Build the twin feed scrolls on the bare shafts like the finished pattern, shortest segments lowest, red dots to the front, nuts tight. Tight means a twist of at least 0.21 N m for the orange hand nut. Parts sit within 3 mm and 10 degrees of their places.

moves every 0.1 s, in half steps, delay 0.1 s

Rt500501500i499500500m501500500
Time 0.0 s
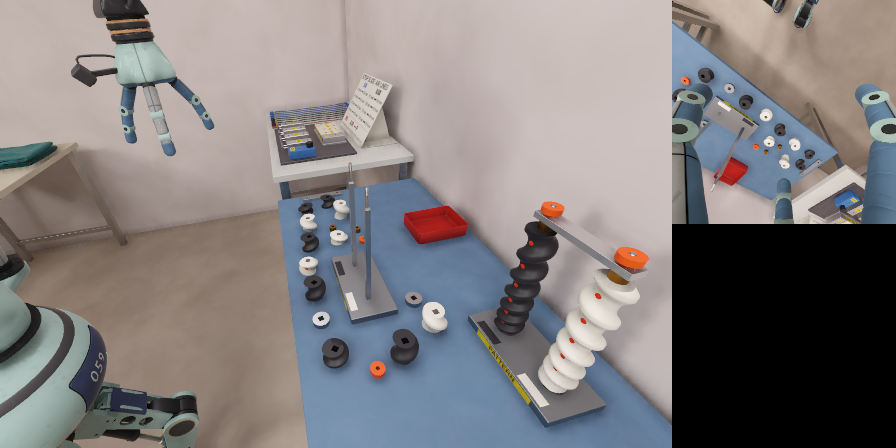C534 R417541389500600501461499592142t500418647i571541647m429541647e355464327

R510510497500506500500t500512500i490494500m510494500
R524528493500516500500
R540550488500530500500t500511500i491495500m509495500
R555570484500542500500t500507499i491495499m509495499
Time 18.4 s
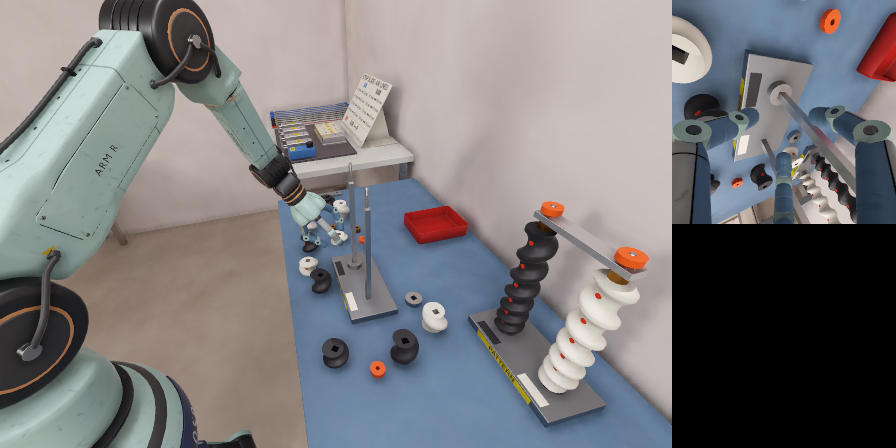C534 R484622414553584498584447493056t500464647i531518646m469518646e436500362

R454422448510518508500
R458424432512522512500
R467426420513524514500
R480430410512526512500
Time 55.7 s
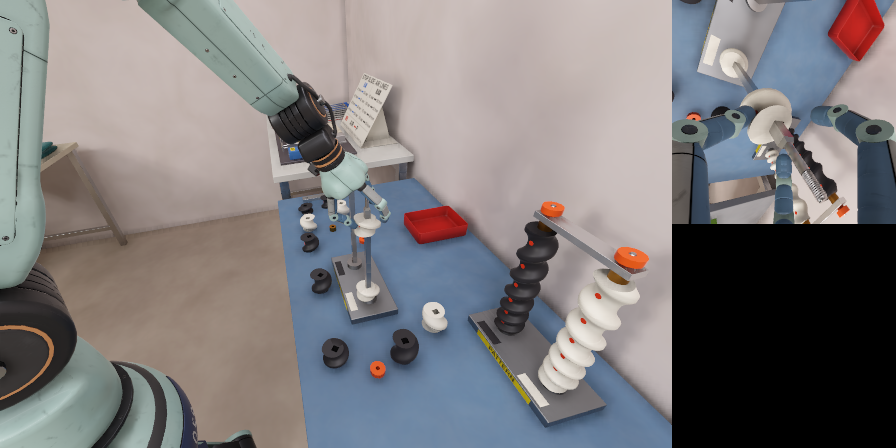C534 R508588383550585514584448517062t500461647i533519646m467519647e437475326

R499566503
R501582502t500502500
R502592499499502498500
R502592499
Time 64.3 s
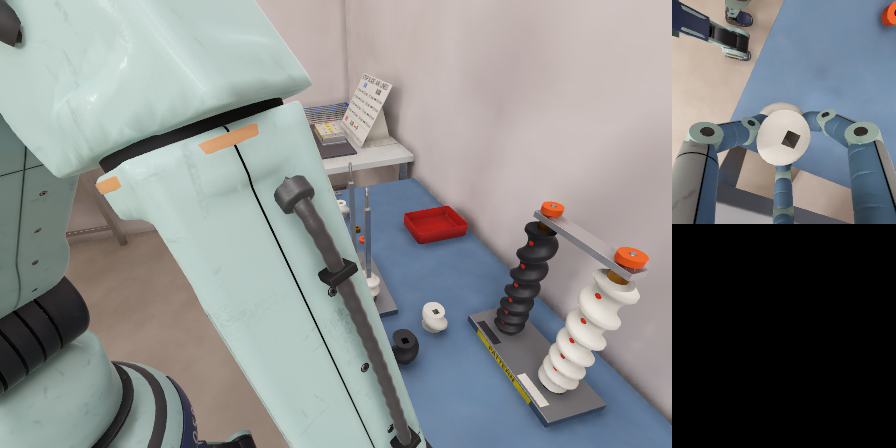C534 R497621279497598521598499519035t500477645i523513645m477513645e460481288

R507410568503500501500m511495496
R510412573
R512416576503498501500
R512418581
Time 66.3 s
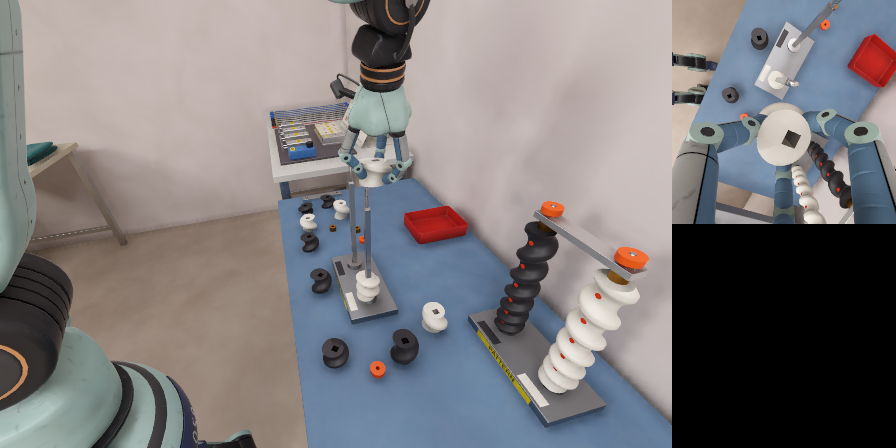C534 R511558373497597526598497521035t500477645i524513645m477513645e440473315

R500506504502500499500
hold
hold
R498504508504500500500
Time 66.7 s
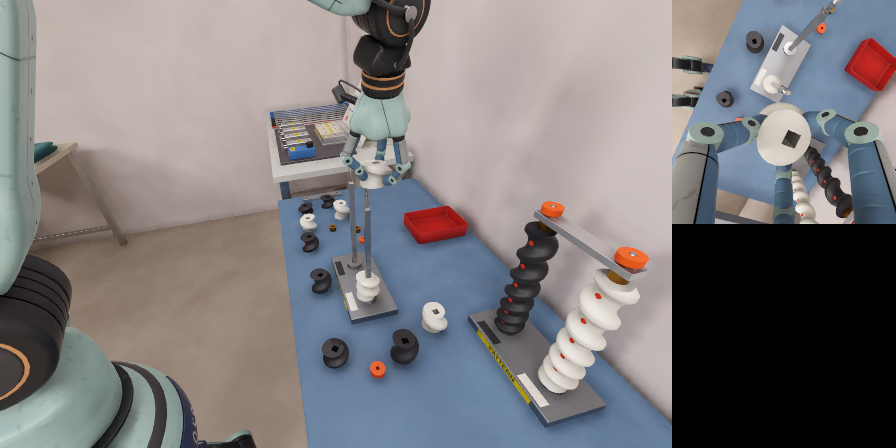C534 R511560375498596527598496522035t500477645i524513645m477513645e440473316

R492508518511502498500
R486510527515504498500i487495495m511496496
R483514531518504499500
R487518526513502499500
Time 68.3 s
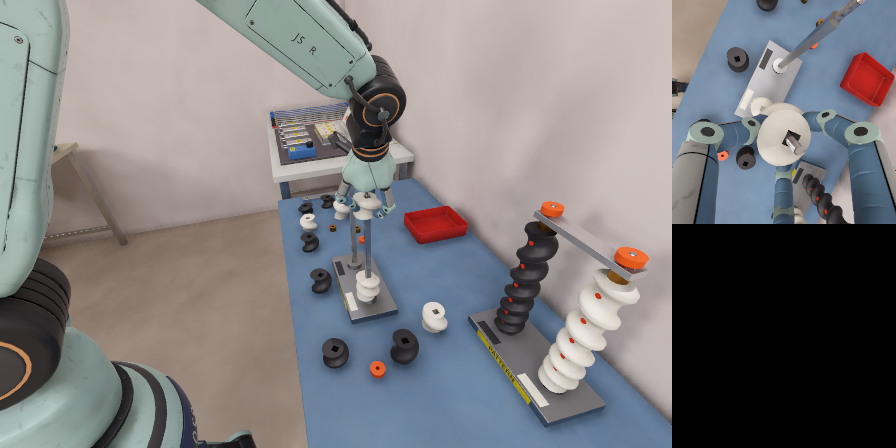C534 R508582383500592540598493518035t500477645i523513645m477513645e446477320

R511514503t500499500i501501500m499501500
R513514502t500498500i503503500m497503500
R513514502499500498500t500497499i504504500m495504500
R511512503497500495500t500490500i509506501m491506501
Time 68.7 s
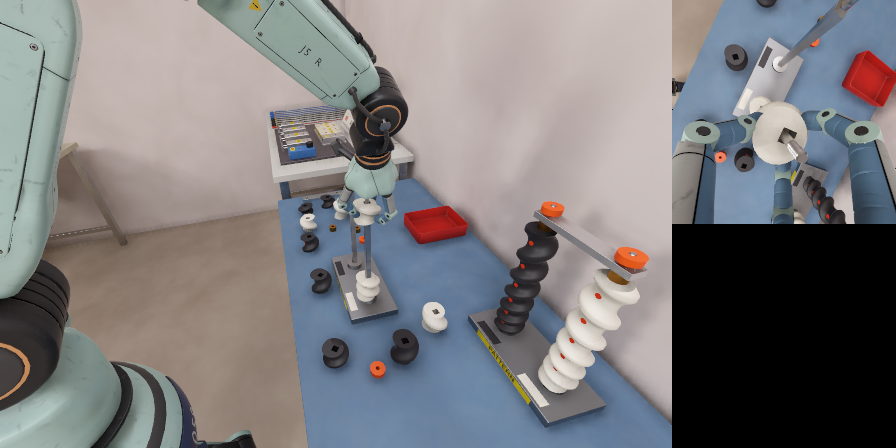C534 R509586383500592540598493518041t500471646i525514645m476513645e448478321

R506508503496502489500t500490500
R501504502492504482500t500491500
R496500500487506473500t500494500
R494496501486506469500
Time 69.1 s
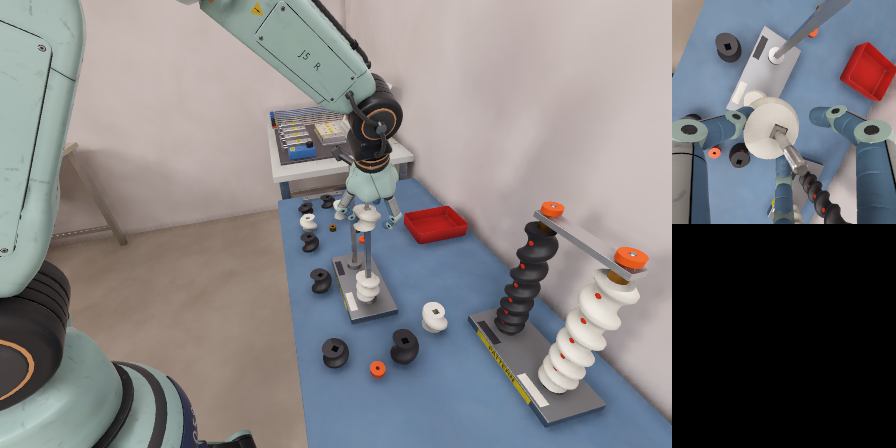C534 R511587383510593535597484517061t500459646i533519646m468518646e445476322

R492494502485506467500m499501500
R492496502484506468500t500501501
R492498502484506468500t500502501
R490500503485506467500t500503501
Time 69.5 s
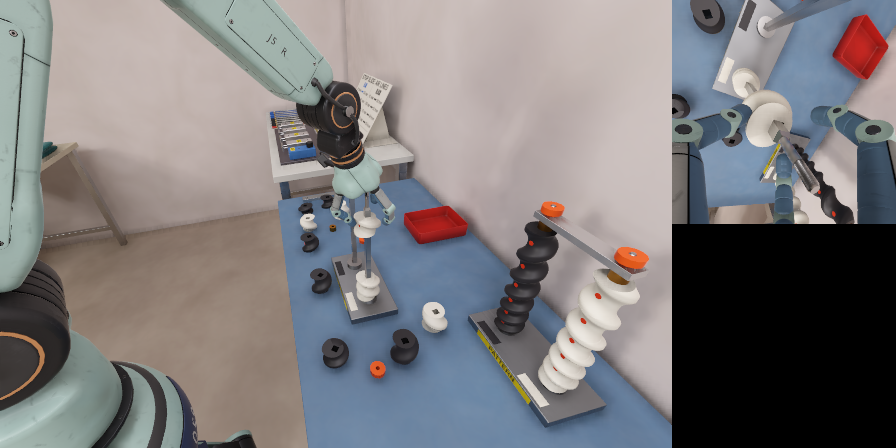C534 R509587383533591523591463516064t500457647i533519646m467519646e438474322

R491504505486506469500t500504500
R496520505489504474500t500504500
R499542503493504481500
R501568502496502489500t500504499
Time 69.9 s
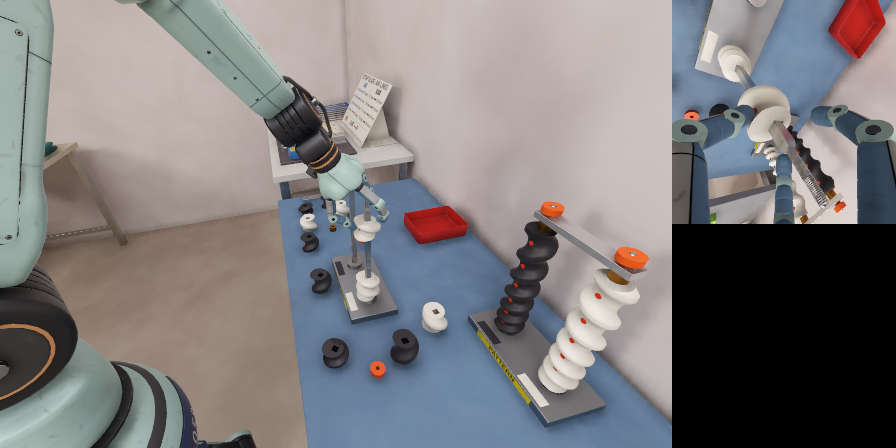C534 R508590384552584513583446517062t500460647i533519646m467519646e438476328

R501586502
R500594500
R501588497
R502576499t500502500
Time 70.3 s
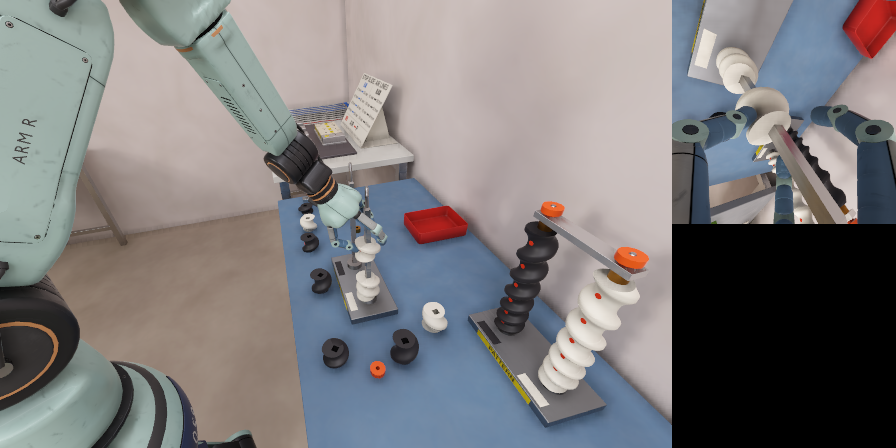C534 R508609384555583511581444518061t500462646i533519646m467519646e446485338

R500556500
R500536500
R500520500
hold
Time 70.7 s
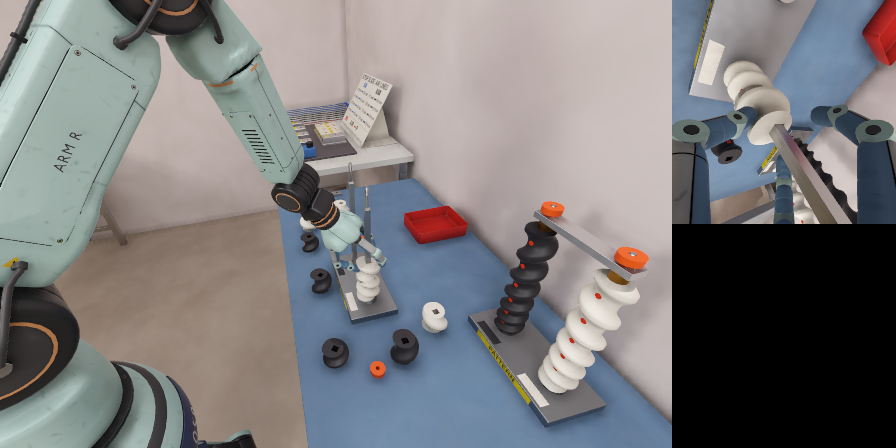C534 R508620384555583511581444517061t500462647i533519646m467519646e450490343

R500502500
hold
Rt500501500
Rt500495500i505503500m495503500
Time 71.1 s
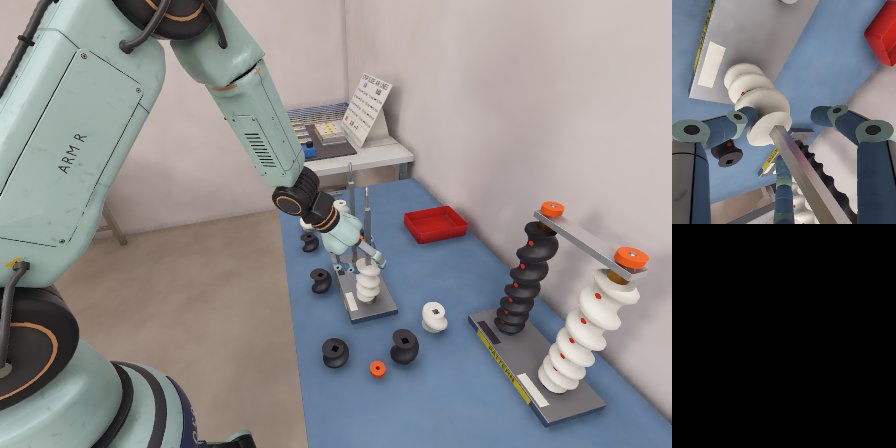C534 R508620384555583511581444517061t500462647i533519646m467519646e450490343

R497498499t500494500
R495496499t500493500
R492496498t500497500
R492496498
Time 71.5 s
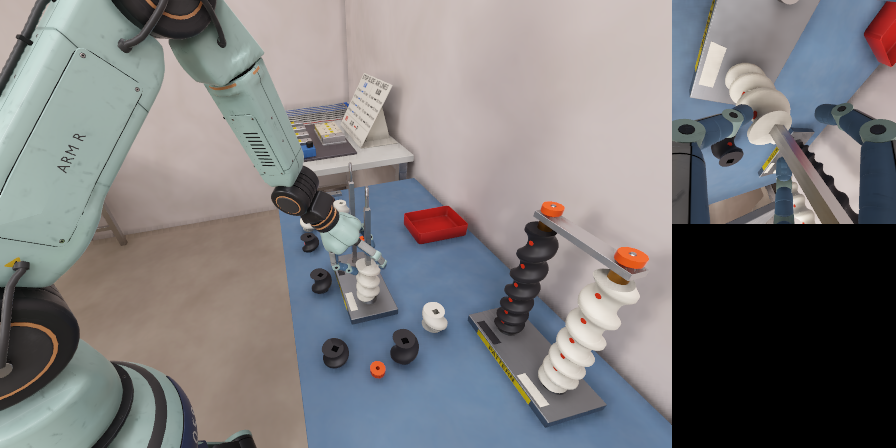C534 R507620383555583511581444517071t500456647i538521646m462522646e449490343

R492496498
R492498498
hold
hold
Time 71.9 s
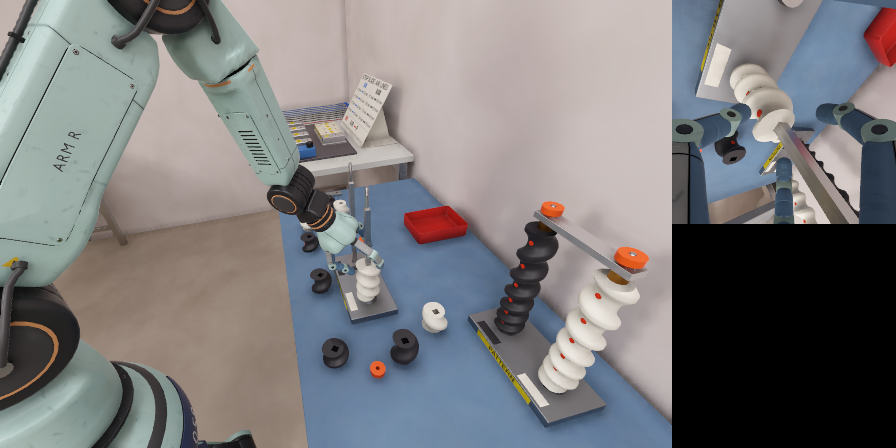C534 R506619383555583511581444517072t500456647i538522646m462522646e448489343

hold
R490484499
R479466496
R465448492
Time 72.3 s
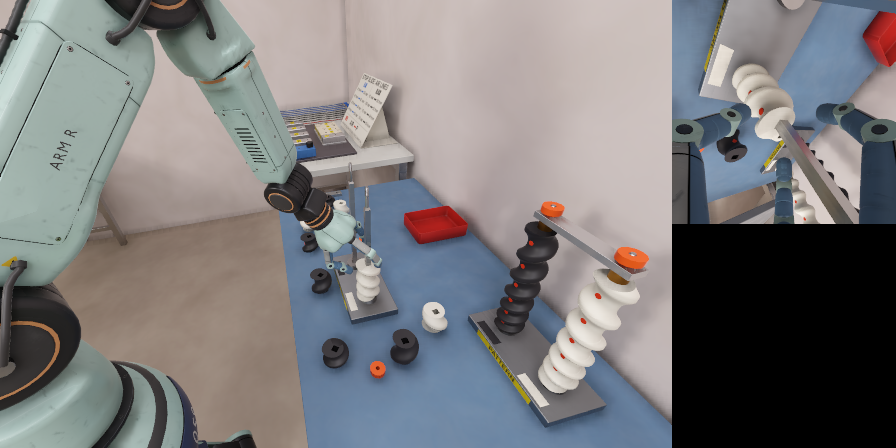C534 R503615383555583512581444517072t500456647i538522646m462522646e446486341

R457436490
R452428493502504503500
R448426498505508504500t500501500i499500500m501499500
R444432514510514508500t500505499i494497499m506497499
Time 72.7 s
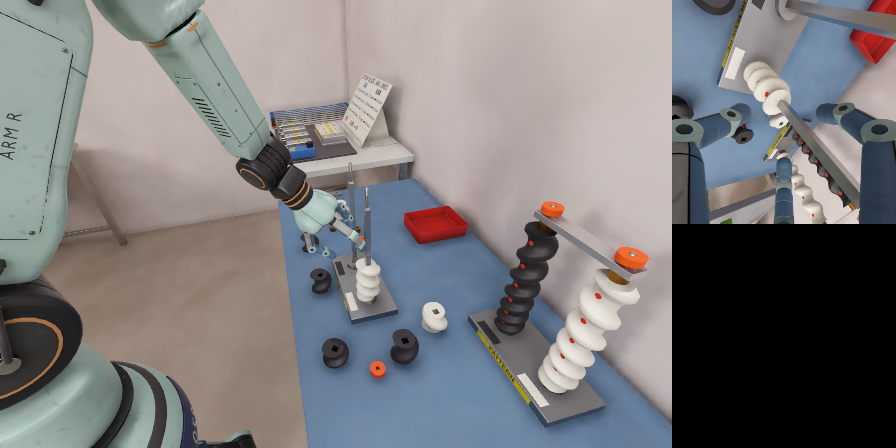C534 R493600382554583512582445514072t500456647i538522646m462522646e435476330

R441442537514522513500t500501500i499500500m501500500
R442460564517530518500
R447482584518536519500
R455502601519538521500
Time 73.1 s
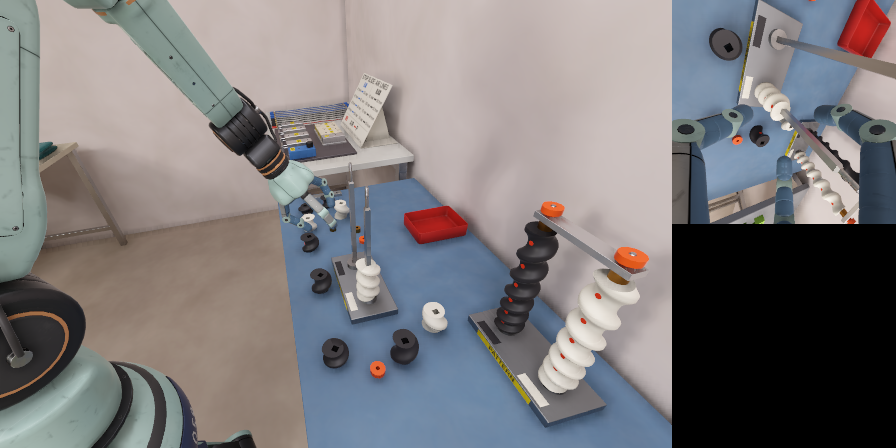C534 R480591394547587512588454490069t500457647i536521646m464522646e429474329

R462516606521538520500
R468528607521538520500
R472534607518538519500
R475540607517538520500
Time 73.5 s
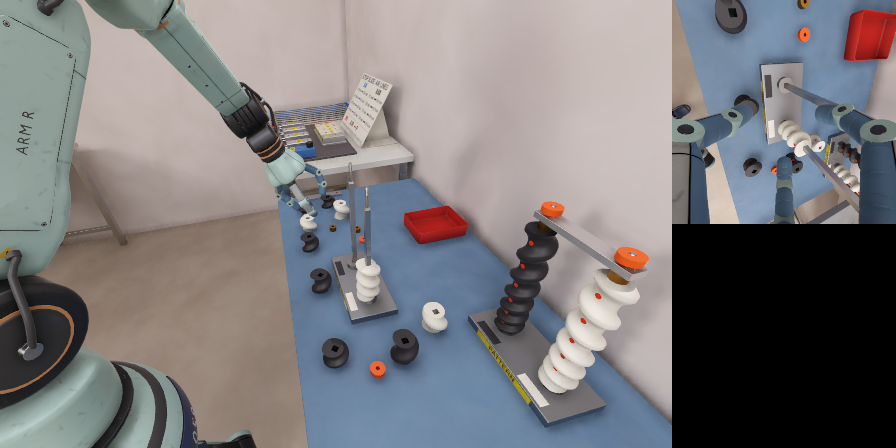C534 R472597417537592512586470459070t500457647i537521646m463522646e431482345

R478544608517538520500
R480548604516538519500
R482552603516540519500
R484556600516540519500
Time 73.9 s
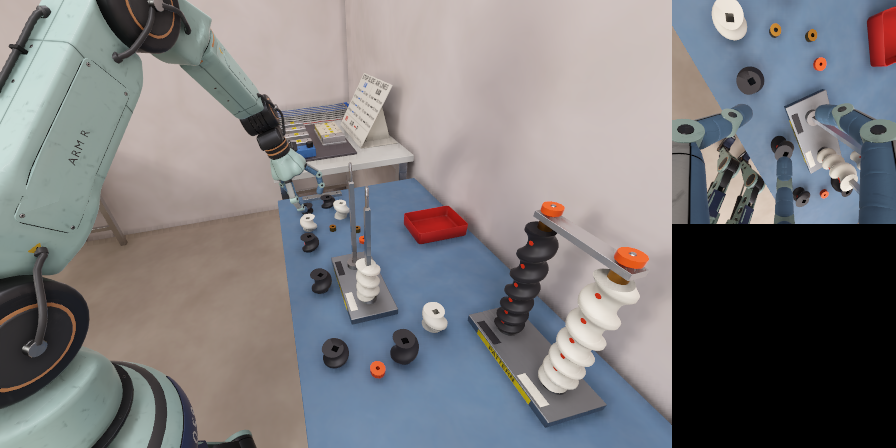C534 R467607440527595512573488432070t500457647i537521646m463522646e432497362

R487562600514540520500
R488566598512540521500
R488570590511540519500
R492576581510540517500
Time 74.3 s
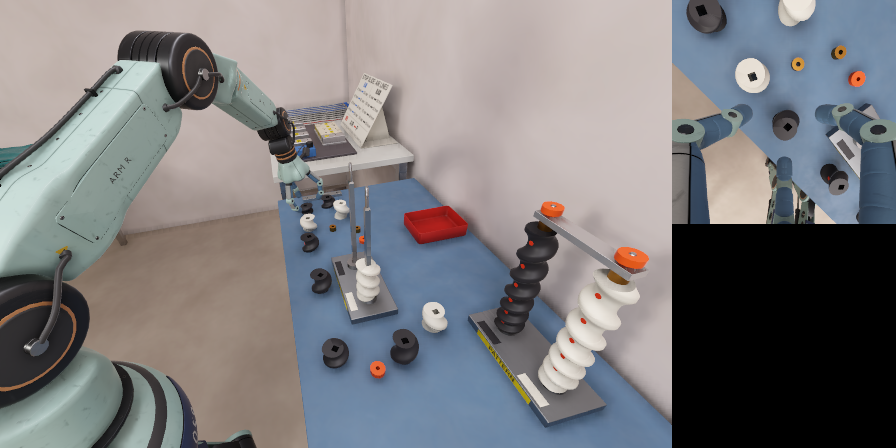C534 R464621461516598513549504413070t500457647i537521646m463522646e434520377

R495576568509538516500
R498566548508530514500
R501552530506522510500
R503528512
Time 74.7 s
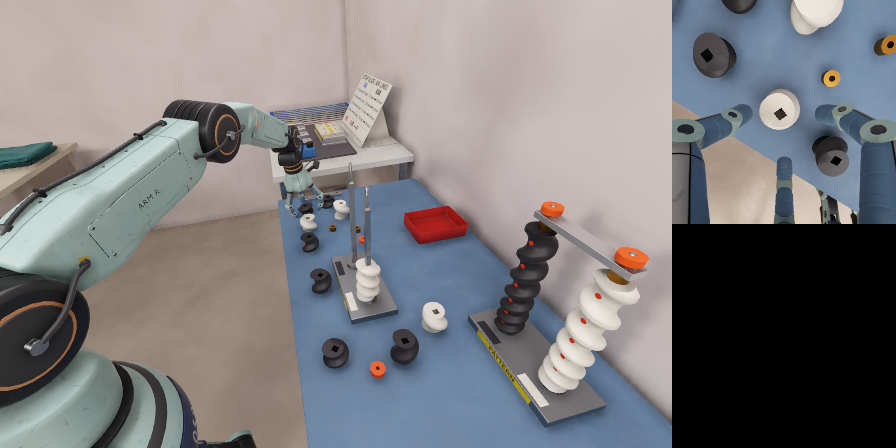C534 R462635472509599514527512404070t500457647i537521646m463522646e434543384

R502510503
hold
R500500500500500500500
hold
hold
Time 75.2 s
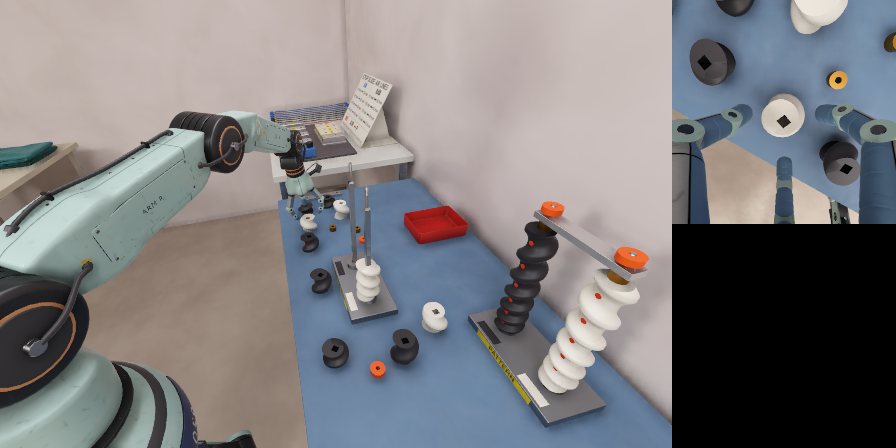C534 R462636472509598515526512404070t500457647i537521646m463522646e434544384

R500512500500498500500
R500524500
R500534500500498500500
R498536501
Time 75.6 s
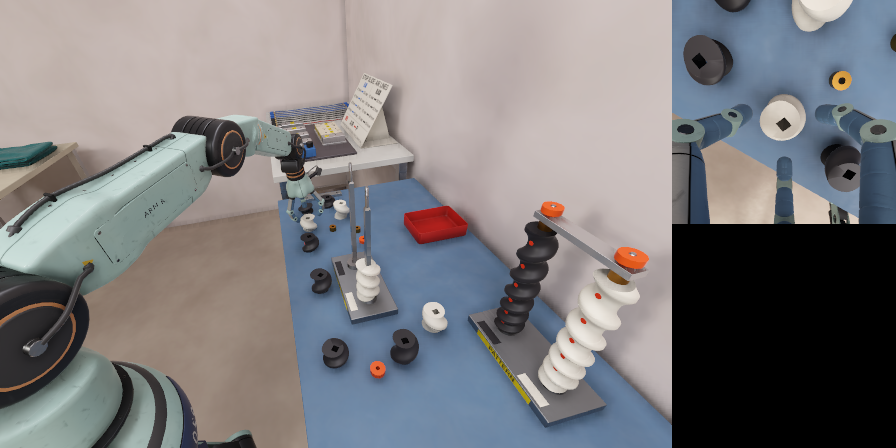C534 R462641472508599515527512405070t500457647i537521646m463522646e434548384

R500538500500498500500
R500536500t500505500i496497500m504497500
R499532498
R500524500t500505500
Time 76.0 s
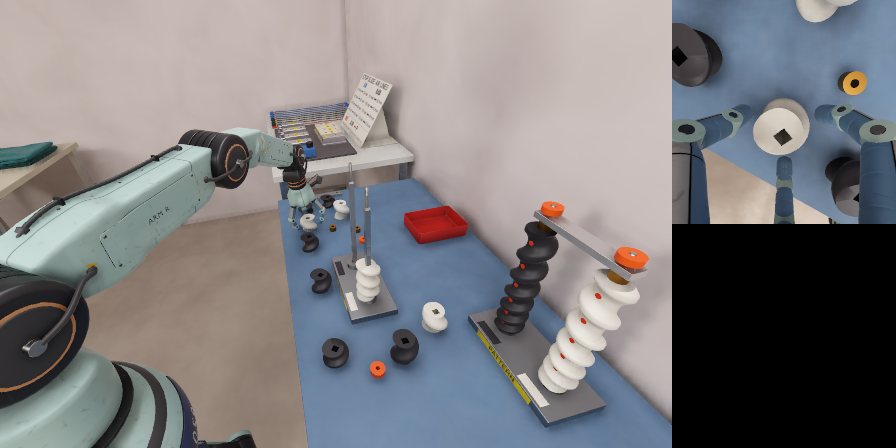C534 R462648472508599515528512405064t500460647i534520646m466520646e434554385

R500512500t500505500i496498500m504498500
R500504500t500505500i496498500m504498500
Rt500505500i496498500m504498500
Rt500505500i496498500m504498500
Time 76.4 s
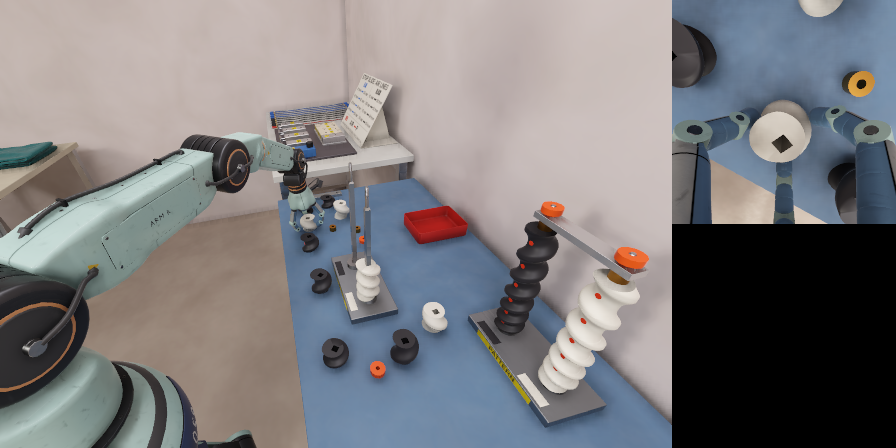C534 R462650472508599515528512405054t500466647i530517646m470518646e434555385

Rt500505500i496498500m503498500
Rt500505500i496498500m503498500
Rt500500499i496498500m504498500
Rt500501500i499499500m501499500
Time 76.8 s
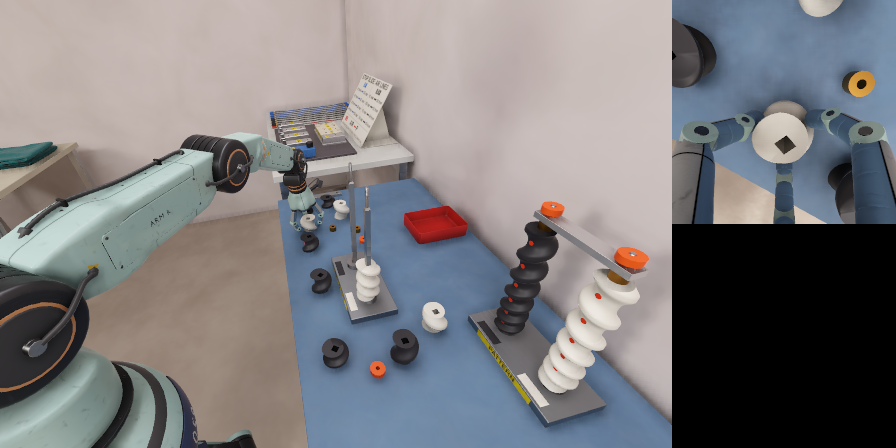C534 R462650472508599515528512405047t500470647i527516647m472517647e434555385

R500502500t500505498i494496498m506496498
Rt500511497i489494496m510494496
Rt500512496i486492495m514492495
hold
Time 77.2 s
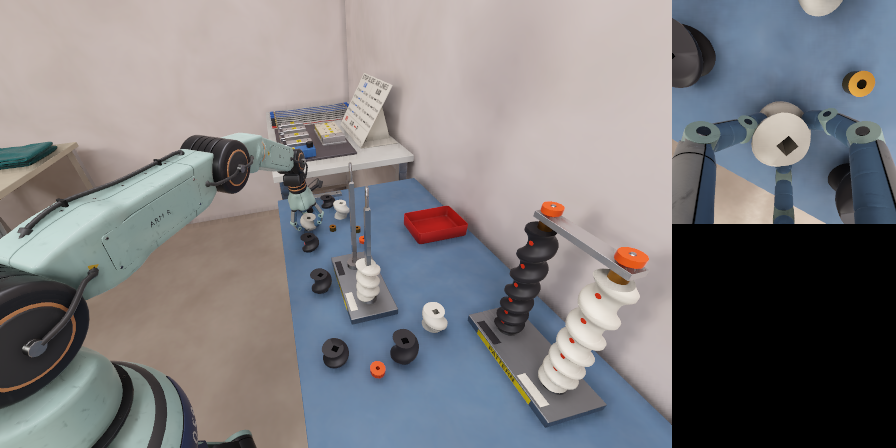C534 R462650472508599515528512405038t500476645i524513646m475514645e434555385

R500498500t500507498i487494495m513494496
R500488500
R501474497
R499454487500494500500
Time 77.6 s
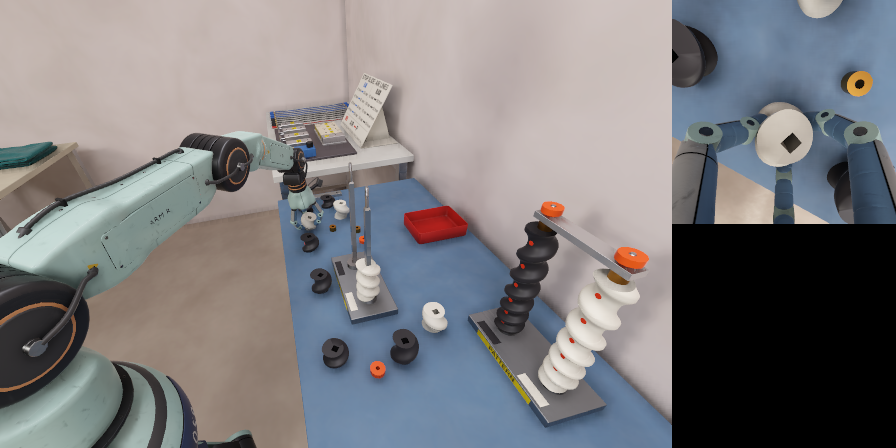C534 R462648472508599515528512405036t500476645i523512645m476514646e434552385

R496438473500488500500
R496424454499482498500
R498418434499474498500
R502416420497468499500
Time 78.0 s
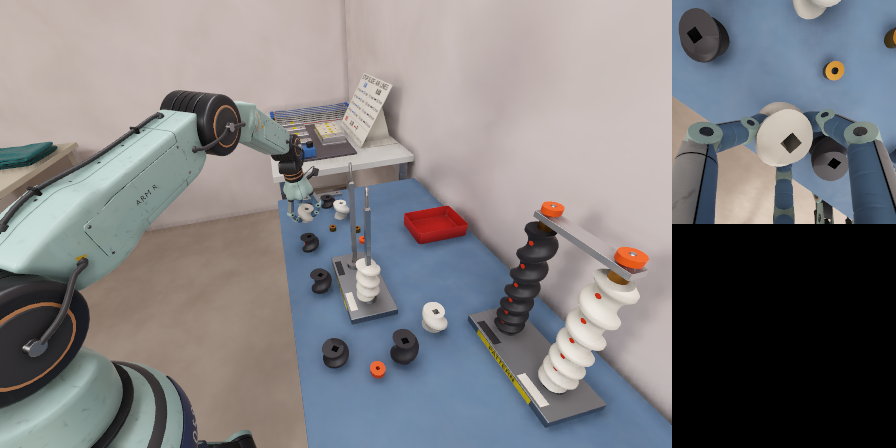C534 R461632463508598517541512410036t500476645i523512645m476514646e436527379

R507418413497468499500i488496496
R511420408497466499500
R515426408497466499500
R522430404497466499500
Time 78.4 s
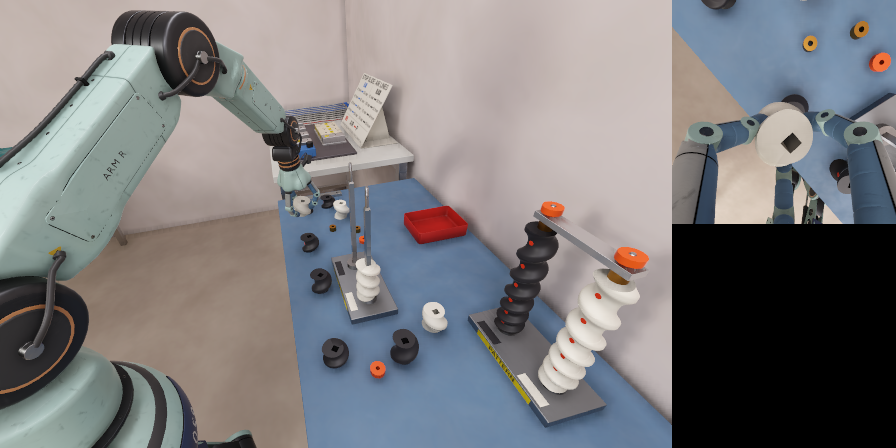C534 R463615444505598518562511423036t500476645i523513646m476514646e438503364

R527432403497466499500
R531436403499466498500i487497495m513495495
R534438404499466498500
R537440402499466498500
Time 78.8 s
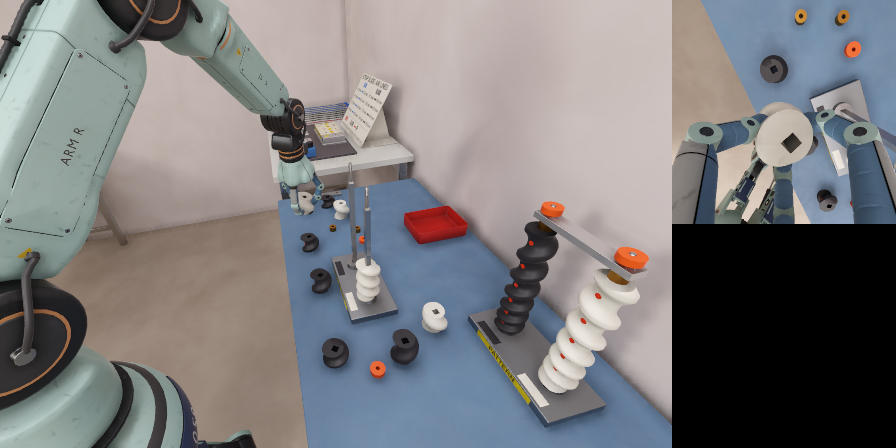C534 R469601423502598519580510441036t500476645i523513646m476514646e439487347

R539444401499466498500
R542448401498468497500
R545450402498468497500
R546452404499466498500
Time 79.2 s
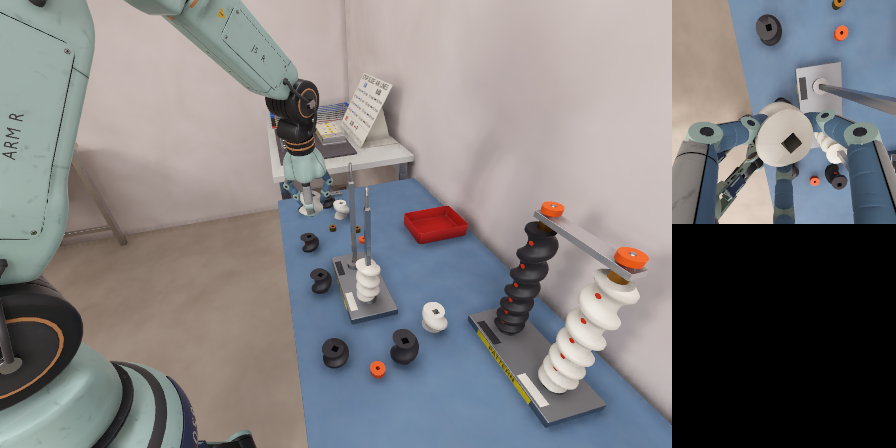C534 R478590401500598520592508462036t500476645i523513646m476514646e437476330

R549454402499466498500
R551456401501466497500
R552456402501466497500
R554458401501466497500
